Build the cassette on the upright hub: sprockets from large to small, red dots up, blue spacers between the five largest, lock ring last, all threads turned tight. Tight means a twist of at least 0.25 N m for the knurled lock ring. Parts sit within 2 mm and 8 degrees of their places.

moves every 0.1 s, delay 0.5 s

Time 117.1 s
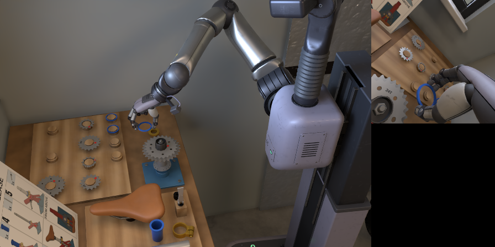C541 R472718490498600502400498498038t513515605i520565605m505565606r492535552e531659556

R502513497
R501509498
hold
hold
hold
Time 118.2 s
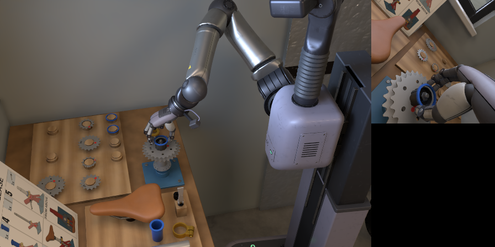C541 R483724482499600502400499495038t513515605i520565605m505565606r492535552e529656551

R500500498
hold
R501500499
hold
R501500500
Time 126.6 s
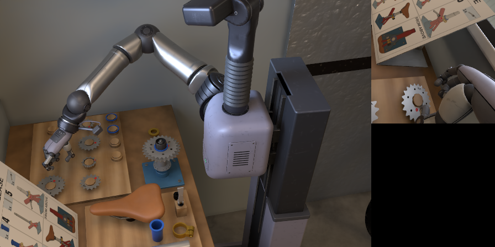C541 R405739467493599490438488422026t513513591i513566591m505537562r492534556e469677542

hold
hold
hold
hold
hold
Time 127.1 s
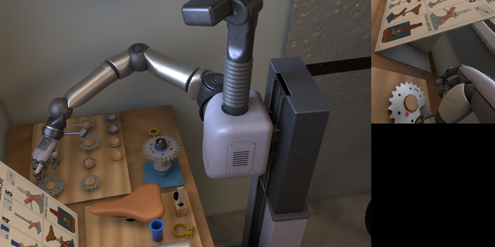C541 R398744465494599486455485412026t513513591i513566591m506537562r492534556e465688539

R502498500
hold
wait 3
R499504495506500497500
R496509491512500494500
R494512488517500492500
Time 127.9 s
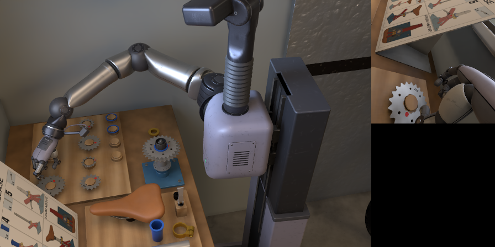C541 R398744465493599486455485412026t513513591i513566591m506537562r492534556e465688539

R493513487519500491500
R493512488519500491500
R494513488519500491500
R494514489517500492500
R495514490515500493500
R497513493511500495500
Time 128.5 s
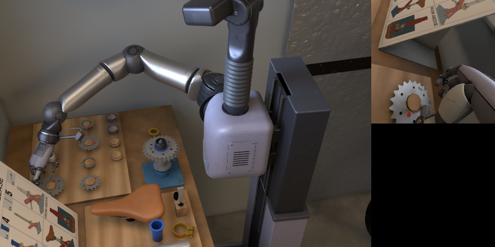C541 R397747463500600499455499411026t513513591i513566591m506537562r492534556e461686533

R499512496
R501512498
R501511500
R502508502
R503504504
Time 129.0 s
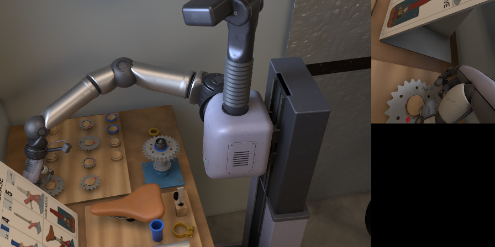C541 R394753460512596524457527414026t513513591i513566591m506537562r492534556e455686514

R505501505
R505499506
R504497505497500502500
R503496504493500504500
R502494503490500505500
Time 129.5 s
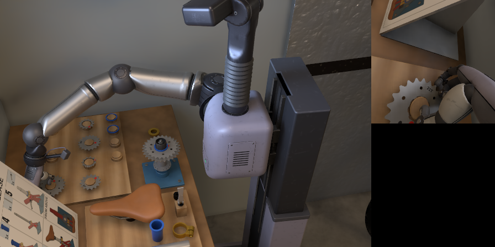C541 R394758460514595527457531415026t513513591i513566591m506537562r492534556e454688510

R503494503488500506500
R503494503488500506500e508505529
R503495502487500507500
R502496500486500507500
R500495498485500508500
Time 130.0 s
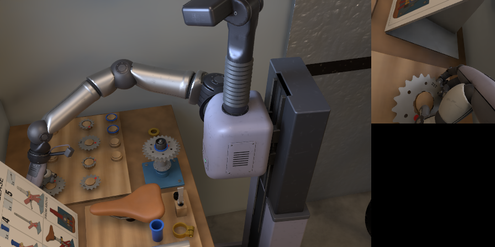C541 R395758462511597523456526414026t513513591i513566591m506537562r492534556e455687514

R500497498489500506500
hold
hold
hold
R501499499
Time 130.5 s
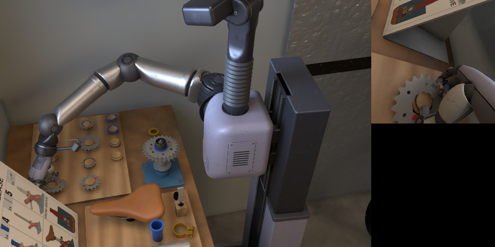C541 R396756462502600504455505411026t513513591i513566591m506537562r492534556e458689526

hold
R501498499498500502500t500502500i500499500
R501498498494500505500t500504499i500496499m500500499r500500499
R501498498490500507500t500503500i500497500m499500500r499500500
R501498497488500509500i500497500
R501498497487500509500t501506499i501494499m500500498r500500498
R502498497487499510500t501500500i500499500m500500501r501500500
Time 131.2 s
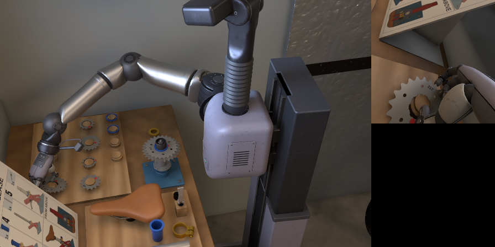C541 R395756461498600497455496411026t513513591i513566591m506537562r492534556e460691530

R501499497490499508500t501503499i501495499m500500499r500500499
R500501498494500505500t500499501i500502501m500500501r500500501
R500502498i500501501
R501502498499500501500
Rt500499500
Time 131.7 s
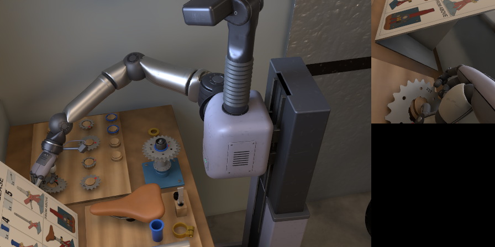C541 R395755460489598484456480412020t513517590i514562591m505537562r491534555e462695535

R501502499
Rt501505500i500495500
hold
Ri501495500
Ri501495500
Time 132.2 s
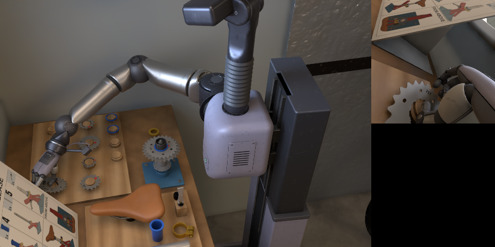C541 R395755459482595475458469415018t514518591i514561592m505537562r492534555e464699538

Rt501500500i500498500
Rt500502499i500496498r500500499
R501499499t500503498i500495497m500500498r500500498
R501495499t500506498i501493497m500500497
R501491500t501507498i502492497r500500497
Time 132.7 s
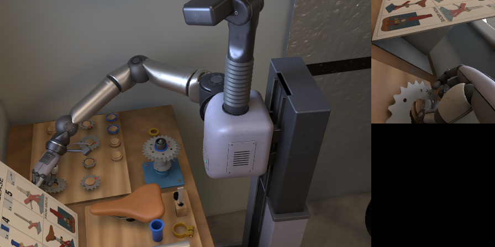C541 R395755459481595474458469415013t514521591i514556592m505537562r492534555e464699538

R501488500t501507497m500500497
R501483500t501508497i502491497r500500498
R501477499t501509496i501491496m500500497r500501498
R503467499
R507458500t501511495i501490495m500500498r500501498
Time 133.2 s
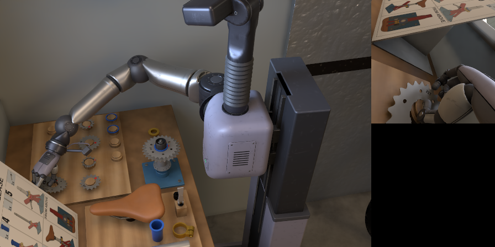C541 R395755459482595474458469414012t514521591i514556592m505537560r492534554e464699538

R513450502
R520443504t502512495i502488495m500501498r500501498e515472516
R523440504
R523443504t502513494i502487494m500501498r500501498
R518456503
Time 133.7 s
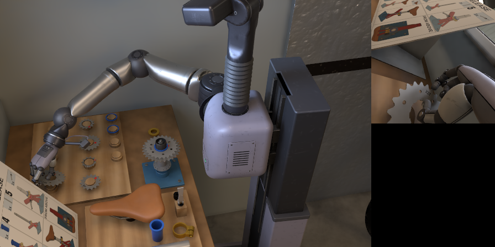C541 R395746459482595474458469415012t514521591i515555592m505537556r492535550e464694539

R511474501
hold
hold
hold
B499500500
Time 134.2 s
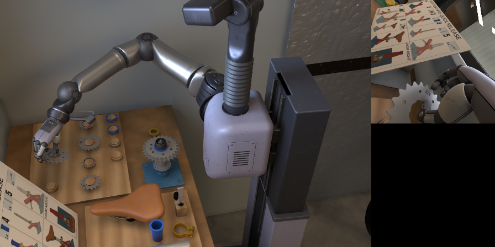C541 R403723461481595474458469415013t514521592i515555592m505538554r492536548e470683545

B492499500
B479499500
B464498500
B452497500
B444496500
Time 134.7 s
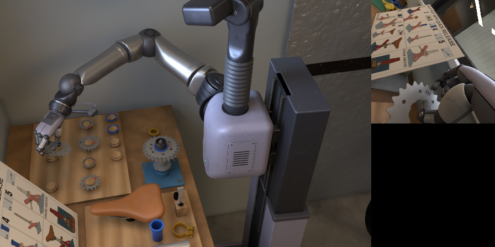C541 R405718462482595474458469415013t514521592i514555592m505538553r492536547e472680547

B440496501
B441497501
B446497500
B454497500
B466498500
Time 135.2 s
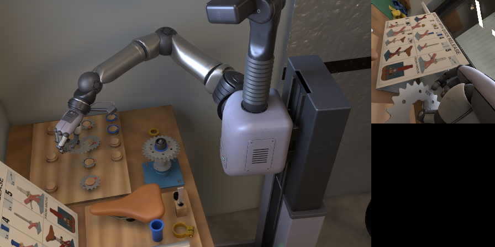C541 R421718465482595474459469414013t514521592i514555592m505538553r492536547e486680549

B481499500
hold
hold
hold
hold
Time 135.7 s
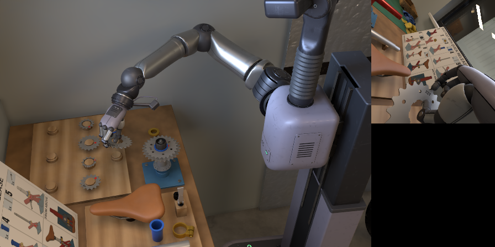C541 R450718470481595474459469414013t514521592i514555592m505538553r492536547e514680555

hold
hold
hold
hold
R507499502501508499500
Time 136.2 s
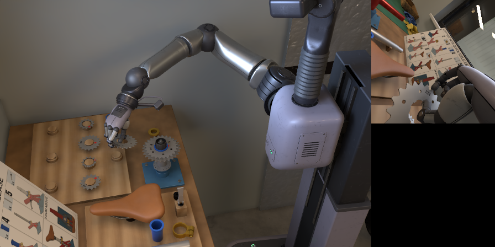C541 R451719470482595474459469414013t514521592i514555592m505538553r492536547e519680555

R513499504501515497500
R518498506501521496500
R519498507501522496500
R519498507502523496500e517471501
R519498507502523496500e515477501
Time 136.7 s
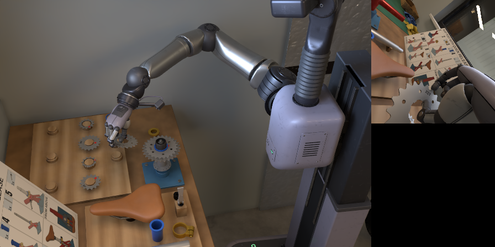C541 R451719470482595474458469415013t514521592i514555592m505538553r492536547e519680555

R519498507501523496500
R518498507501523496500
R518498507501524496500
R518497507501524496500
R518498506501523496500
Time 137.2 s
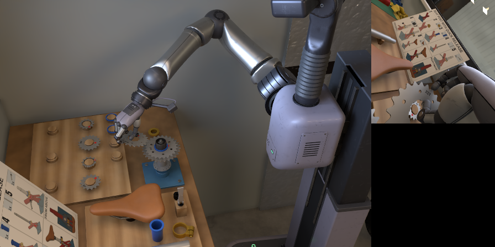C541 R458718474480596482434474430013t514521592i514555592m505538553r492536547e525669557

R518498507501523496500
R518500507502523496500
R517502507502523496500
R515506506502520497500
R513509505501516497500
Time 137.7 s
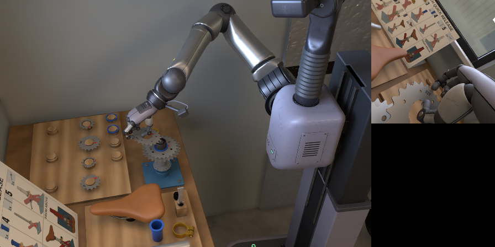C541 R466718477481598490413479456013t514521592i514555592m505538553r492536547e529663557

R509513503501511498500
R506514501
hold
R501505499
hold
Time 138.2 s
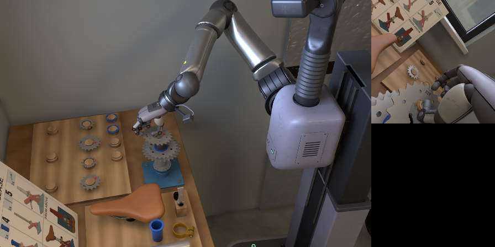C541 R473719481485599498402484485013t514521592i514555592m505538553r492536547e530659554

hold
hold
hold
hold
hold
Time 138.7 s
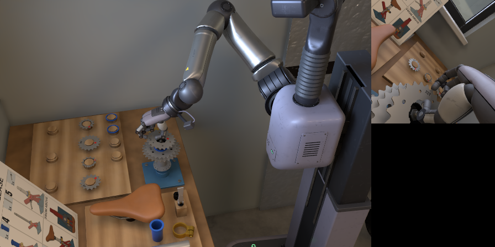C541 R475723482486599499401486492013t514521592i514555592m505538553r492536547e528658552

R500499498500501500500
hold
hold
R500500499t501514493i502488494m500500499
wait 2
R501501499
R502502499
R502504500
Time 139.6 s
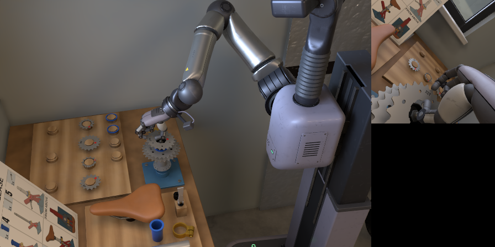C541 R474724482486599499401486493013t514521592i514555592m505538553r492536547e528658551

R502504500499500500500
hold
R500501499t501510495i502491496
Rt500504499i500497499
Rt500499500i500501500
Rt500497500i500502500
Rt500496500i500504500
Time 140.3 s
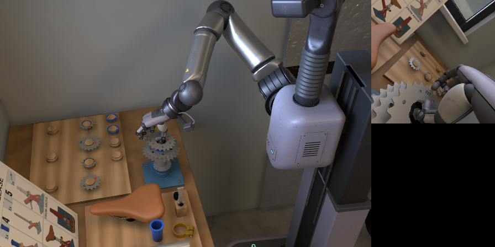C541 R475725482486599499401486493013t514521592i514555592m505538552r492536547e528658552

Rt499495500i499504500
hold
hold
Rt500497501
Rt500497501
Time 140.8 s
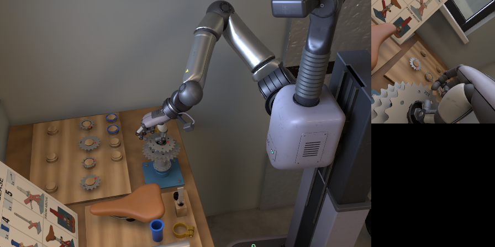C541 R475725482486599498401486493014t514521591i514556592m505538552r492536547e527659552

R501499499
R501493499t500497501
R501485499
R501477499t500499501i500501500m500500501r500500501e507497504
R501475499t501503499m500499504r500499504
R501481498i500501499m500498506r500498505
Ri500500499m500498506r500498506
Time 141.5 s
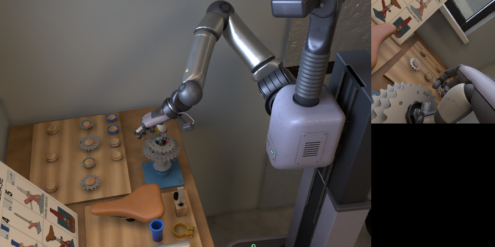C541 R475725482486599498401486493020t513517591i514560592m505538552r492536547e528659552

Rt500502499m500500506
Rr500500503
hold
Rr500500501
Rt503502501i500503502m500500502
